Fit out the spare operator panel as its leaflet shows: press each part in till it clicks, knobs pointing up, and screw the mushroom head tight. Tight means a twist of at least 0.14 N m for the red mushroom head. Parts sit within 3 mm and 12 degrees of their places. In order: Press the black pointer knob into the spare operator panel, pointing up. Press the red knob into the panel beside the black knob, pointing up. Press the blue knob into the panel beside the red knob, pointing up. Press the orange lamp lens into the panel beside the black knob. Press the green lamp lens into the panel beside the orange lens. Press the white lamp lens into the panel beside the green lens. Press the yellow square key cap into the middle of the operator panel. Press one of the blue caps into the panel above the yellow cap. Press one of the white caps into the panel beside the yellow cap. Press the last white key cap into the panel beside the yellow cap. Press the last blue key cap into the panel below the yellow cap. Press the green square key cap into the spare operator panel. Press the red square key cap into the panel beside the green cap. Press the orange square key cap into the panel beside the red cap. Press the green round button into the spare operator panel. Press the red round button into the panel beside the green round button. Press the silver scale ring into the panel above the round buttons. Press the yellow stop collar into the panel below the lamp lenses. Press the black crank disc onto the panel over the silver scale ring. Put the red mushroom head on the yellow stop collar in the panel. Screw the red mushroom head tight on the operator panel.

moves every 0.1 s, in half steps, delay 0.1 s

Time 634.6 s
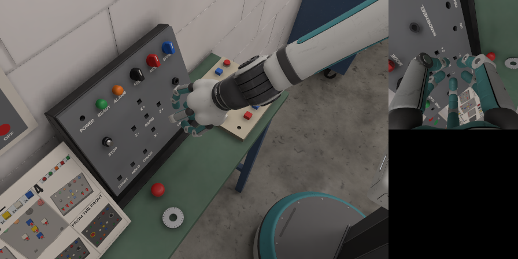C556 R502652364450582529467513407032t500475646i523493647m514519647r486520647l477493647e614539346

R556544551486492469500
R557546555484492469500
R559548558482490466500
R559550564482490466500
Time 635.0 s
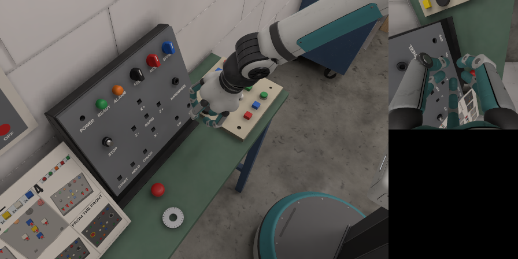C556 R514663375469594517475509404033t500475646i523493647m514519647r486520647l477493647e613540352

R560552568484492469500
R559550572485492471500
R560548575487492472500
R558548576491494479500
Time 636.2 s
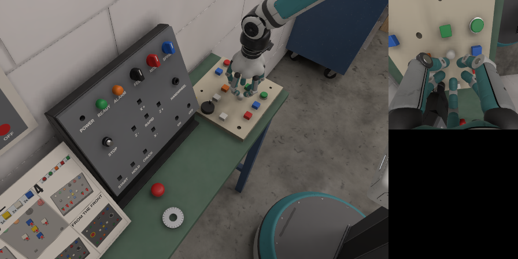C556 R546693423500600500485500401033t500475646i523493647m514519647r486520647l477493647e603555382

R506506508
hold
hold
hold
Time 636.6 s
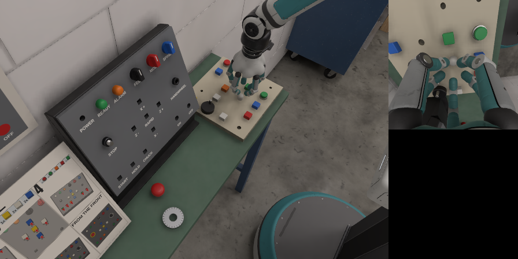C556 R547695425500600500485500401033t500475646i523493647m514519647r486520647l477493647e603556384

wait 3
R501500498
hold
R502498501
hold
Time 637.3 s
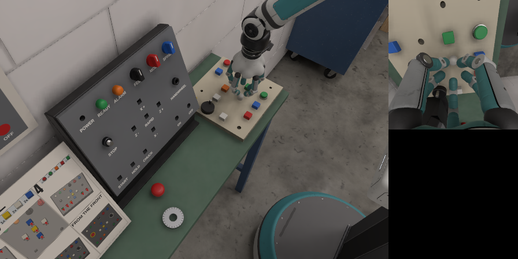C556 R547695424500600500485500401033t500475646i523493647m514519647r486520647l477493647e603556384

R504502501
R502518501
R502532501
R502538501
R504536501
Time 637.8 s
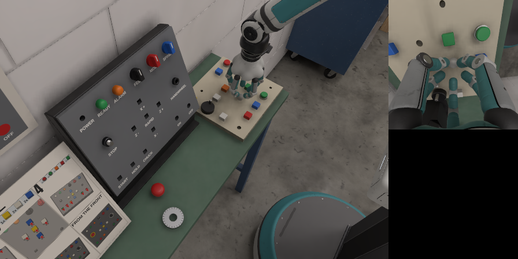C556 R547699425500600500485500401033t500475646i523493647m514519647r486520647l477493647e601559386

R504526499
R502514499
R502506499
hold
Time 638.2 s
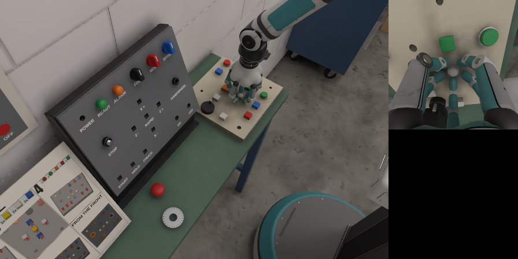C556 R547705425500600500485500401033t500475646i523493647m514519647r486520647l477493647e599562387

hold
Ri499500500m500499500r501499500
Rt500504500i496501500m498496500r503496500l504501500
R502498501t500507500i495501500m497496500l507502500
Rt500510500i495502500m497496500r503496500l505502500
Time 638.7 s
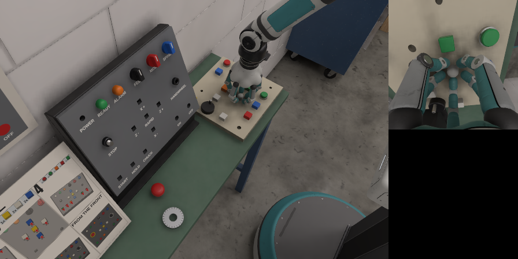C556 R547705425500600500485500401028t500477646i521493647m513518647r487518647l478493647e598562387

Rt500504500i495502500m497496500r503495500l505502500
Rt500504500i495502500m497496500r503496500l505502500
Rt500503498i495502497m496495497r503495497l505502497
Rt500509495i488504492m492489492r508490492l512504492
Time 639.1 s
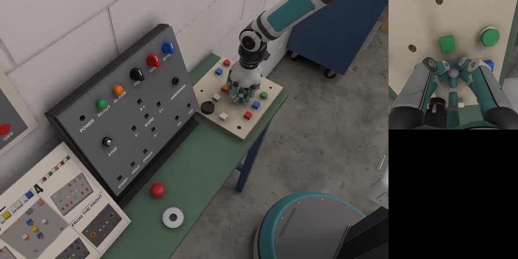C556 R547705425500600500485500401019t500483647i516495648m511515648r489515648l484495647e598562388

Rt500514491i481506487m488483487r512484487l519506487
Rt500514492
Rm488484488
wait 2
R502476501
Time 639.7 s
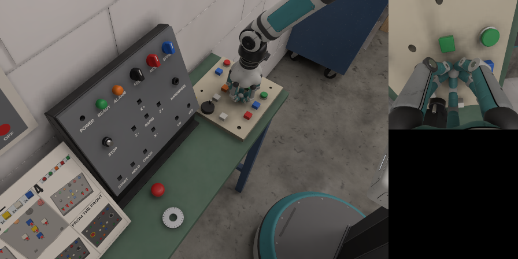C556 R547705425500600500485500401016t500485646i515495646m510514646r490513646l485495646e598562388

R501452496
R492432483
R482422468
R471418455
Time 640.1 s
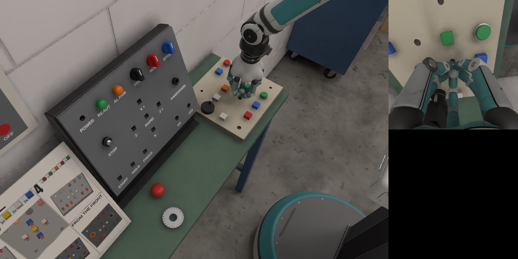C556 R545694422499600500485500401016t500485646i515495646m510514646r490513646l485495646e603555382

R464422442
R457426436
R454430433
R453436431501498502500
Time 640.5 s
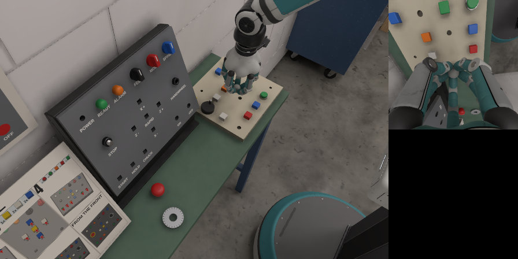C556 R537678409500600501485501401016t500485646i515495646m510514646r490513646l485495646e606548371

R451438430504498507500
R449440430510500515500
R449442430514500523500
R447446427516500525500
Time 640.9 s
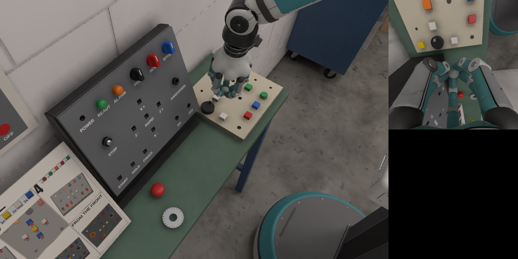C556 R525665394492599507485506401016t500485646i515495646m510514646r490513646l485495646e610543361

R447448427517500528500i483505489m489483487r512485488
R445450429519500530500
R445452429521500531500
R444454431521500531500
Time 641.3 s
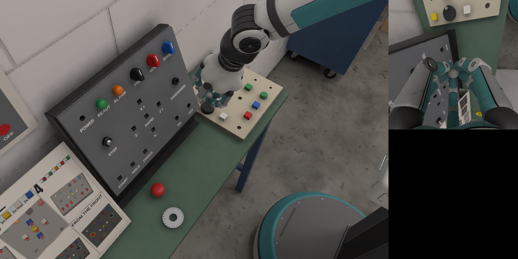C556 R514655380474595519483515402016t500485646i515495646m510513646r490513646l485495646e614539354

R444456433521500531500
R443460436521500531500
R443462436523500531500
R439462435523500531500
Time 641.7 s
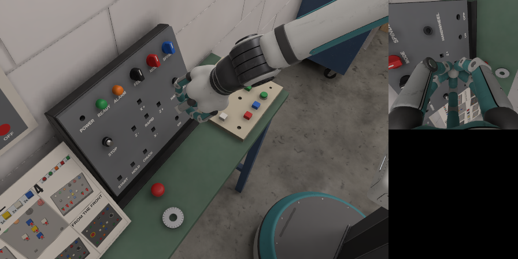C556 R500645365454582533479526406016t500485646i515495646m510513646r490513646l485495646e615539346

R437462437521500531500
R430464437520500533500
R426466438520500533500
R421470441521500529500t500514491m489484488l517505489
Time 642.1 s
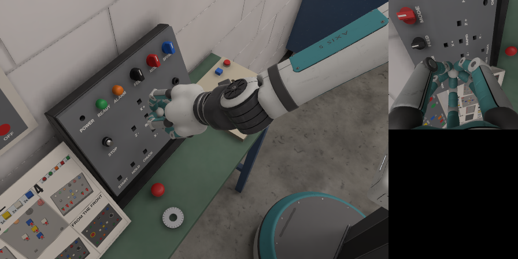C556 R485637352437564545472535411016t500485646i515495646m510513646r490513646l485495646e609542339

R419474448520500526500
R419484463516500523500
R423492479513498520500
R438500497507498512500
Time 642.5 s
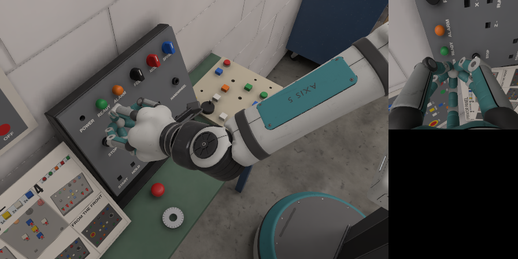C556 R466632340427544553464541416016t500485645i515495646m510513646r490513645l485495645e597552331

R458506511
R480502511501500502500
R496500505
hold
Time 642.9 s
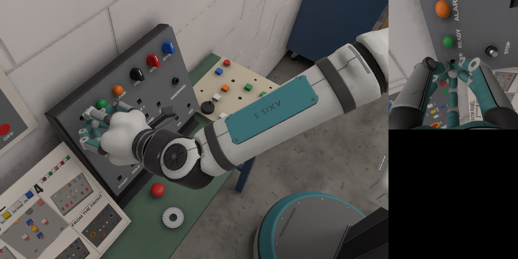C556 R455632340425538554462542418016t500485645i515495646m510513646r490513645l485495645e590560330

hold
Rt500514492r511486489l517504490
hold
R505496504
hold
